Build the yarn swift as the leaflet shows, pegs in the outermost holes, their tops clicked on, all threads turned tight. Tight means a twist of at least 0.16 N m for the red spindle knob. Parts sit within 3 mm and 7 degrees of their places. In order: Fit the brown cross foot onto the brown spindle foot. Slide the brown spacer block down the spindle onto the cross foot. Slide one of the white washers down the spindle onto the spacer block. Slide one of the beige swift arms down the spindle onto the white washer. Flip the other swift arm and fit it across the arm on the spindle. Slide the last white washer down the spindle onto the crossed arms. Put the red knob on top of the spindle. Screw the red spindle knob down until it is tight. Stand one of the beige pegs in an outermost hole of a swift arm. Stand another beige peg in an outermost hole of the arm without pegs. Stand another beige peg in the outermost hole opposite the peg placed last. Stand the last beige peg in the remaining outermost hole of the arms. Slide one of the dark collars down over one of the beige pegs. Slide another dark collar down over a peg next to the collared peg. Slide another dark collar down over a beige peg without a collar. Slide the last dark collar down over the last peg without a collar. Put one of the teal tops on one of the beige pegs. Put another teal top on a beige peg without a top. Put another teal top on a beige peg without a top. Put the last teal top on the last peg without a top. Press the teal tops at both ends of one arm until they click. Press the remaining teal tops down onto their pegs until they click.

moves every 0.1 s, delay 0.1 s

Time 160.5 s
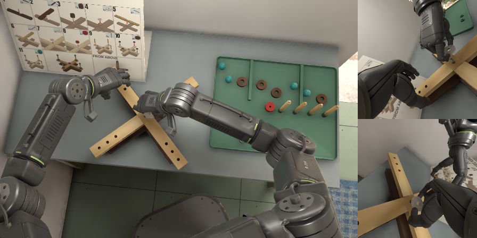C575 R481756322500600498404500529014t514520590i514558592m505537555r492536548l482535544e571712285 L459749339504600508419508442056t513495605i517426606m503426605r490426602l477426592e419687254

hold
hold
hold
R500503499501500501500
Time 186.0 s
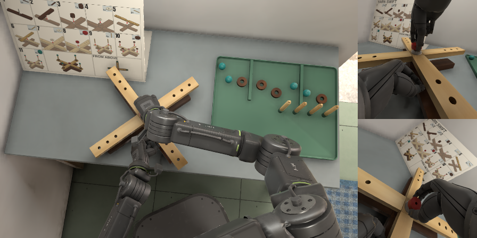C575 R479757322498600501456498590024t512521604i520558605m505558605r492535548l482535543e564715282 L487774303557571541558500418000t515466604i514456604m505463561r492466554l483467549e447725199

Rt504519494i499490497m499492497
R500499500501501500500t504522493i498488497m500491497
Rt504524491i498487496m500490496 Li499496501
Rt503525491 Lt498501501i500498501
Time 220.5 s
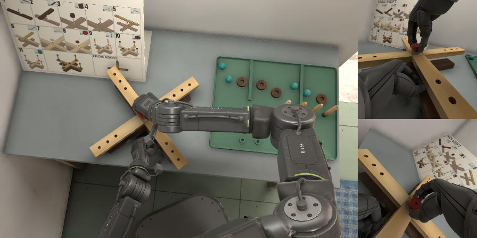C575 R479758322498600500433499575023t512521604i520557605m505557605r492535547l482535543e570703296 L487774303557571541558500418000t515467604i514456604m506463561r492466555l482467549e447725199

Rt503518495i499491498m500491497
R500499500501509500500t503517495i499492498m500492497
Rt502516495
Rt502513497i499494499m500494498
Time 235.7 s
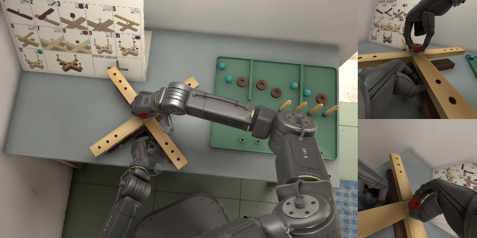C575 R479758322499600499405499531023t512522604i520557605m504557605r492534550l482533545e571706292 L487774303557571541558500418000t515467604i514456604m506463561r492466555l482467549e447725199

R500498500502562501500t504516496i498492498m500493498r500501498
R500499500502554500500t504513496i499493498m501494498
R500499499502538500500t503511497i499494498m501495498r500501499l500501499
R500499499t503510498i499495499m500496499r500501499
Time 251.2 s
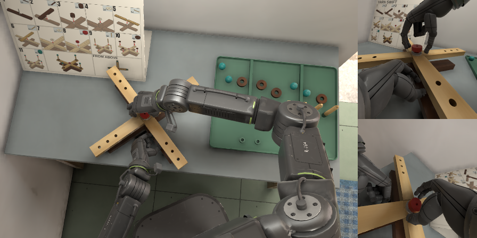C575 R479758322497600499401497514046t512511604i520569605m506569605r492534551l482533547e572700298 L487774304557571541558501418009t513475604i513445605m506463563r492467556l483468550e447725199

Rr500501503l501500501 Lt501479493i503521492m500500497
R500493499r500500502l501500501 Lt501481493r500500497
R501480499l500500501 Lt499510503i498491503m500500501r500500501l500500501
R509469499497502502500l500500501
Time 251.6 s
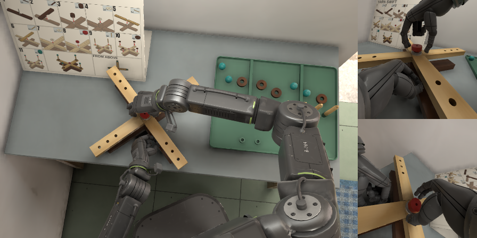C575 R479757322497600499401497514046t512510604i520569605m505569605r492534555l482533549e572699298 L487774304557571541558501418000t513464601i514456602m506463560r492467553l482467548e448725199

R523464500493505506500l500500501
R535467501488508511500 Lt499507502m500500501
R542475501485509515500 Lt499505501i500497501
R545482500483509518500 L500499498
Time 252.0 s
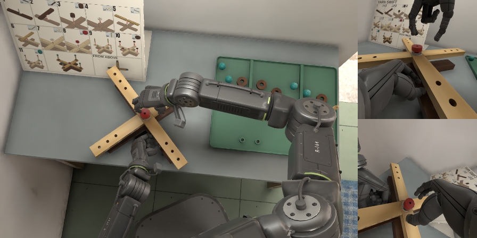C575 R485747322490599492402492520046t512510604i520569605m505569605r492534555l482533550e580696299 L487774304557571541558501418006t514474604i513448605m506463562r492467555l482467550e448725199

R545488499483509519500 L498497496t498504500
R546490497484509520500 L493492492499500501500i499498500
R548492495485510520500 L485487487i499500500
R551492492486511520500 L479479479497501500500t500499500
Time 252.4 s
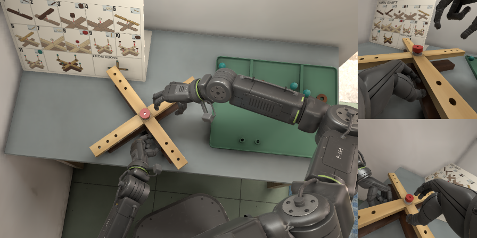C575 R498743322469592477408477531046t512510604i520569605m505569605r492534555l482533550e595692293 L486772303557571541558501418011t512477605i513446606m506463562r492467555l482467550e447724198

R556493489487512521500 L478468469494502498500t500498500i500501500
R561493486488513520500 L481459461490504496500
R567493482489515519500 L485454456486507494500e441476484
R571494479491517515500e541490434 L489456459484510491500t500499500e440472493
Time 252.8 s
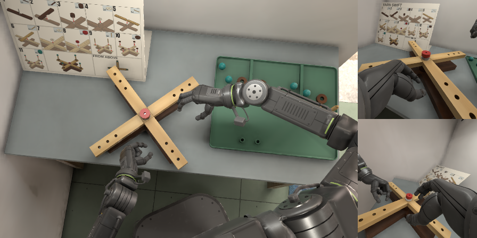C575 R514740318447580470419464546046t512510604i520569605m505569605r492534555l482533550e609690281 L479763294559573535556494418009t512476605i513446606m506463562r492467555l482467550e436721192

R574495476493520511500e536491424 L491462466484512488500e441470503
R574496475494522505500e530490418 L491471474484512485500
R574497476494523499500e524486417 L489478481485512483500
R572498478494523494500e517482422 L487485484486510481500
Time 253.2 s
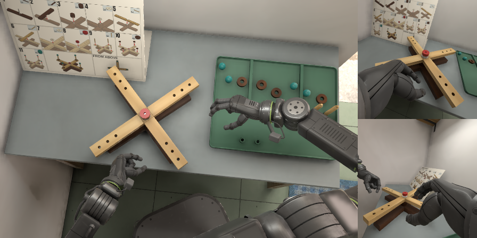C575 R536738312433570477435460564046t512510604i520569605m505569605r492534555l482533550e621687259 L477752283570569516545474415008t512475605i513446606m506463562r492467555l482467550e419713191

R567500481494522489500e512478432 L485489487488508479500
R562501487494521486500e509475446 L484495487490505477500
R556502493493519483500e509472463 L483499487492501476500
R552503502492517480500e511469481 L482503486495497475500
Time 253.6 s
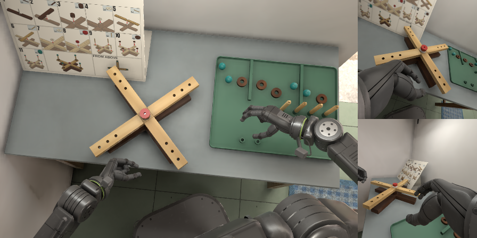C575 R556738307436576487448470580046t512510604i520569605m505569605r492534555l482533550e626681237 L474748278585553501530455416008t512475605i513446606m506463562r492467555l482467550e407704193

R548505510492515478500e511471496 L481507484498493476500
R546506523492511478500e508481512 L482510482502489477500
R545507538492508479500e505493526 L482513481505486480500
R545509550493505482500e499509535 L484514480508484482500
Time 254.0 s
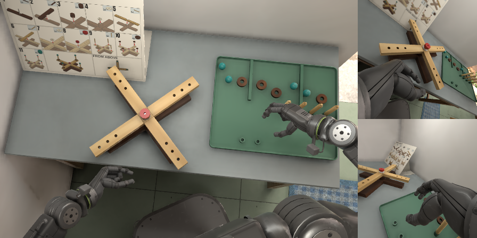C575 R571740310452587488456488589046t512510604i520569605m505569605r492534555l482533550e628673234 L469749273595530506522447418008t512475605i513446606m506463562r492467555l482467550e401698190

R545510558494503487500e493523539 L486515479511483485500
R541512553496503493500e490525536 L487514477513482487500
R535514539497503497500e490522528 L487513474514482488500
R525514523 L487510473513483490500
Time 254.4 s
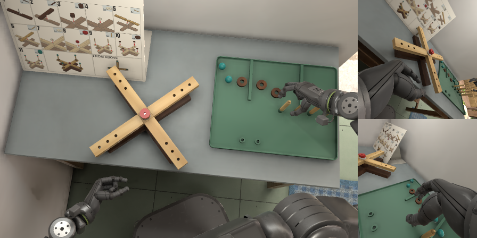C575 R584743327463591484458499591046t512510604i520569605m505569605r492534555l482533550e627678244 L465753268596513524527451417008t512475605i513446606m506463562r492467555l482467550e409702176

L489508475511486491500
L491504480509489493500
L495502488
hold
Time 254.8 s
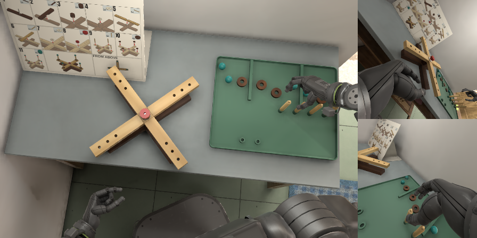C575 R589746331463591483460500592046t512510604i520569605m505569605r492534555l482533550e625681249 L461755261592501539536458416008t512475605i513446606m506463562r492467555l482467550e428707162

L499500498501499499500
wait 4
L500500500
hold
hold
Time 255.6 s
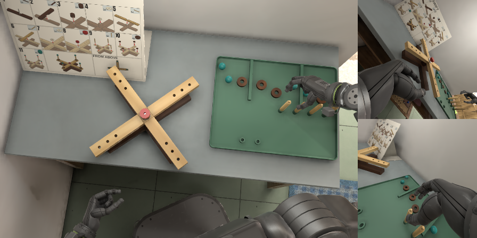C575 R589746331463592484460500592046t512510604i520569605m505569605r492534555l482533550e625681249 L461755261591499540536459416008t512475605i513446606m506463562r492467555l482467550e432708161

R499505500500501501500t500505500i500495500m500495500
R499512500
R499522500t500505500i500495500m500495500
R499528500t500504500i500495500m500496500
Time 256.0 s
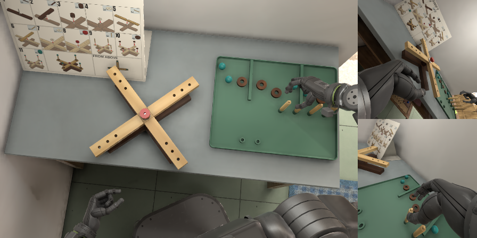C575 R589748331462591484461500592038t512514604i520565605m505564605r492534555l482533550e625682249 L461755261591499540536459416008t512475605i513446606m506463562r492467555l482467550e432708161

R499530499i500499500m500499500
R499528499t501514497i499494499m500493498r500500499l501500499
R499523499t501500500i500500501m501500500r500500501l501500500
R499518499t501510498i499494499m500494499r500500499l500500499
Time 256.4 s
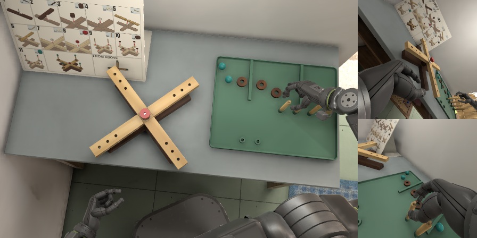C575 R589757331462591484461500592024t513522603i520560605m505559604r492534555l482533549e622688250 L461755261591499540536459416008t512475605i513446606m506463562r492467555l482467550e432708161

R499511499t500495501i500501500m500502501r500500501l500500501
hold
Ri501503501
hold
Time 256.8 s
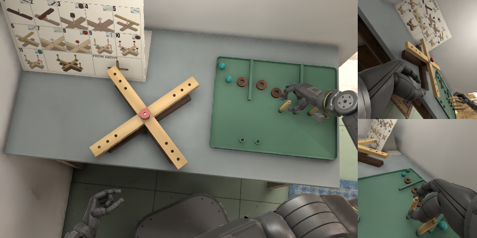C575 R589761331462591484461500592028t513520604i519560605m505560605r492534556l482533550e620691251 L461755261591499540536459416008t512475605i513446606m506463562r492467555l482467550e432708161

hold
Rt500502500i500497500m500498500
Rt500504500i500494500m500495500
Ri500494500
Rt500504500i500494500m500495500
Ri500494500m500495500
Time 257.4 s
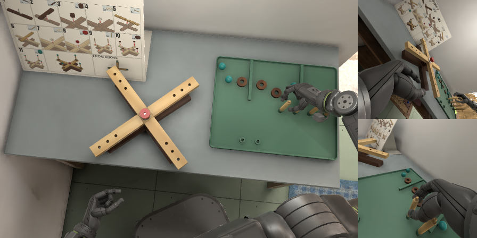C575 R589761331462591484461500592022t513521604i520556606m505557605r492534556l482533550e620691251 L461755261591499540536459416008t512475605i513446606m506463562r492467555l482467550e432708161

Rt500503500i500494500m500495500
Rt500503500i500494499m500495500
Rt499503500i500494499m500495500
Rt499503500i500495500m500495500
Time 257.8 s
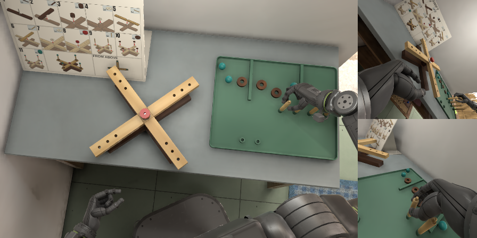C575 R589761331462591484461500592012t513525604i520548605m505551605r492534556l482533550e620691251 L461755261591499540536459416008t512475605i513446606m506463562r492467555l482467550e432708161

Rt500504500i500496500m500495500
Rt500502500i499499500m500499500
Rt501507498i499499499m500498498r500500499l500500499
Rt501512496i498497498m500495497r500500497l500500498
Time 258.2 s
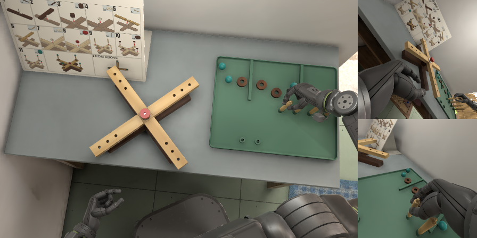C575 R589761331462591484461500592007t513526605i520544605m505547606r492534556l482533550e620691251 L461755261591499540536459416008t512475605i513446606m506463562r492467555l482467550e432708161

Ri499496498
R500498500t500507498m499495498l501500498
R500489499i499497499r500500498l501501498
R499477499r500500498e510484498
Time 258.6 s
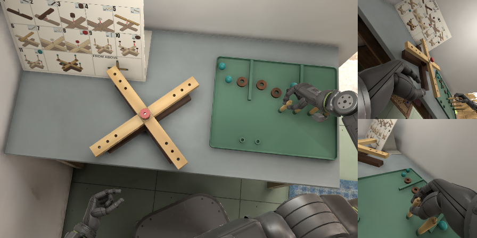C575 R589761331462591484461500592006t513528604i520545605m505548605r492534553l482533548e620691251 L461755261591499540536459416008t512475605i513446606m506463562r492467555l482467550e432708161

R495460500r500500498l500500498e516473497
R489447502501499500500e518467498
R472446504501498501500t500508497i500496498r500500498l500500498e516468503
R455452507502497502500t500510497i500495498m500495497r500500498e511474512
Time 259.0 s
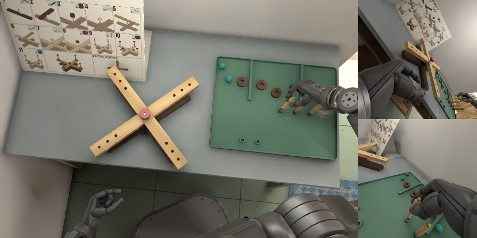C575 R588752331463591484461500592006t513528604i519545605m505547605r492534551l482534546e624684250 L461755261591499540536459416008t512475605i513446606m506463562r492467555l482467550e432708161

R439466510502496503500t500511496i499495498m500494497r500500498l500501498e505481524
R430479512503496504500r500501498e500487534
R425489513502495505500m500492497e494493541
R424494513502495506500t500510497m500492496l500501499e488502543
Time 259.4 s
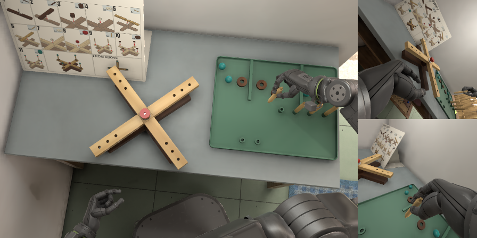C575 R573740334462591485458497591004t513529603i519544604m505548605r492534548l482534544e626677255 L461755261591499540536459416008t512475605i513446606m506463562r492467555l482467550e432708161

R424496513502495506500e481516539
R425497513502496506500r499501499e474531532
R424497513503496505500e466543527
R423497514503496504500
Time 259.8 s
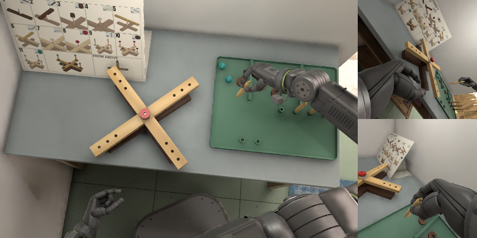C575 R550739338457589484453494588004t513529604i519544604m505548605r492535547l482535543e622680268 L461755261591499540537459416008t512475605i513446606m506463562r492467555l482467550e432708161

R421497514504495503500
R421497514505495502500
R421497513505496501500
R421497513506496500500
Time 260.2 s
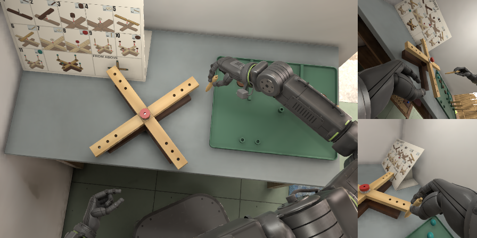C575 R527738342455588484449489586004t513529604i519544604m505548605r491536547l482535543e609694275 L461755261591499540537459417008t512475605i513446606m506463562r492467555l482467550e432708161

R421497513507496499500 L500500499
R421497513508496498500t499510497i500497499
R421497513508497497500
R421497512508497497500
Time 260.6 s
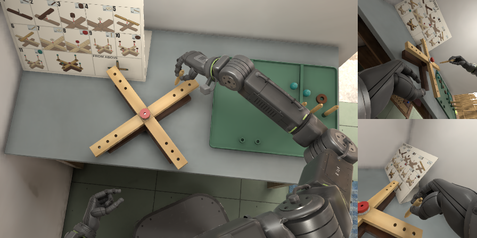C575 R503738347456589488446485583004t513529604i520543604m505548605r491536547l482535543e590704283 L461756261591499540536459417008t512475605i513446606m506463562r492467555l482467550e432708161

R421497512508497496500
R421497512508497497500
R422498512508497497500
R426500511507497498500
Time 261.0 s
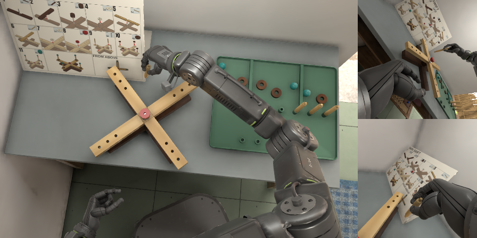C575 R479738351460591493442481579004t513529604i520543604m505548605r491536547l482535543e569708290 L461756261591499540536459416008t512475605i513446606m506463562r492467555l482467550e432708161

R439505508506498499500
R456509506
R474509503503499500500
hold
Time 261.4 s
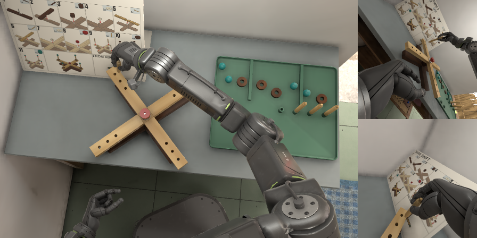C575 R459739355461592497440477577004t513529604i520543604m505548605r491536547l482535543e550707293 L461756261591499540536459416008t512475605i513446606m506463562r492467555l482467550e432708161

Rt498511497i499499500m500492496
Rt497506498i500501500m500493497r500501500
hold
Ri500499500
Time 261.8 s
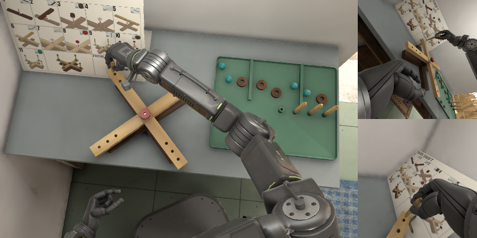C575 R456741355461592498440476576005t512529604i520544605m505548605r491536547l482535543e547706293 L461756261591499540536459416008t512475605i513446606m506463562r492467555l482467550e432708161

Rt499507498
hold
R502499499
hold
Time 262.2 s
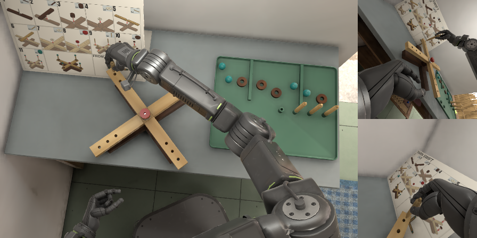C575 R456741355461592499440476576005t511528604i520544605m505548605r491536547l482535543e547706293 L461756261591499540536459416008t512475605i513446606m506463562r492467555l482467550e432708161

hold
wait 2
R500501499500500499500
R499502498499500498500
R498503498
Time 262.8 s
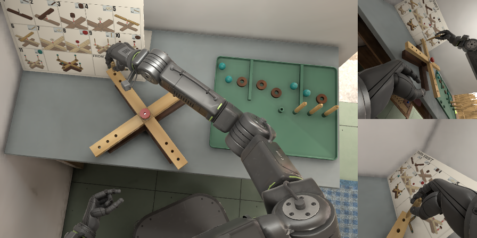C575 R456741355461592499440476576005t511528604i520544605m505548605r491536547l482535543e547706293 L461756261591499540536459416008t512475605i513446606m506463562r492467555l482467550e432708161

R498504498499500498500
R499505498
R500506499t501508497
R501507499500500499500
